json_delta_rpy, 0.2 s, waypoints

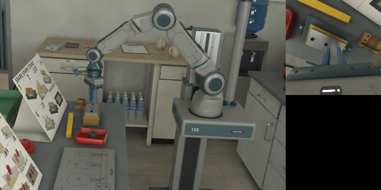R 37 -543 99, 0 -1 -100, -86 -51 1, 19. Base. Camera 1677 -465 734, -94 9 -34, 6 99 9

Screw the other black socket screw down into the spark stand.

{"arm": {"position": {"x": -14.0, "y": 0.9, "z": -2.0}, "rotation": {"roll": 0.5, "pitch": 0.0, "yaw": 30.5}}, "base": {"forward": -0.4, "left": 0.0, "turn_left": 0.0}}
